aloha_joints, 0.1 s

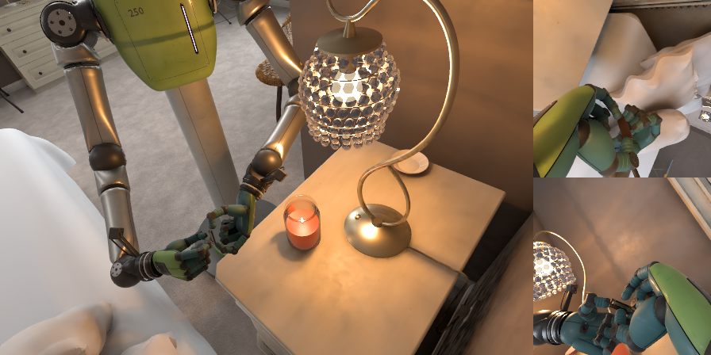R joints 30 8 -10 47 123 -74 -43, 590 -54 910, -26 97 -3, 85 24 46, 6, tips 17 32 107, 18 62 108, 6 43 74, -9 41 66, -21 39 60. L joints 28 21 -48 87 62 -24 114, 592 -54 907, 25 -95 19, -59 0 81, 19, tips 19 -23 107, 18 -69 108, 6 -45 63, -10 -43 56, -22 -42 51. Camera 1012 19 1465, -69 13 -71, 33 93 -15
[0.487, 0.375, -0.837, 1.516, 1.086, -0.421, 1.987, 0.20, 0.019, -0.023, 0.107, 0.018, -0.069, 0.108, 0.006, -0.045, 0.063, -0.010, -0.043, 0.056, -0.022, -0.042, 0.051, 0.528, 0.146, -0.182, 0.822, 2.143, -1.298, -0.747, 0.06, 0.017, 0.032, 0.107, 0.018, 0.062, 0.108, 0.006, 0.043, 0.074, -0.009, 0.041, 0.066, -0.021, 0.039, 0.060]

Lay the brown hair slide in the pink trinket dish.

[0.487, 0.375, -0.837, 1.516, 1.086, -0.420, 1.987, 0.04, 0.019, -0.038, 0.101, 0.020, -0.053, 0.101, 0.006, -0.045, 0.063, -0.010, -0.043, 0.055, -0.021, -0.041, 0.052, 0.551, 0.163, -0.171, 0.786, 2.148, -1.328, -0.747, 0.06, 0.017, 0.031, 0.106, 0.018, 0.063, 0.108, 0.006, 0.043, 0.074, -0.009, 0.041, 0.065, -0.021, 0.039, 0.060]
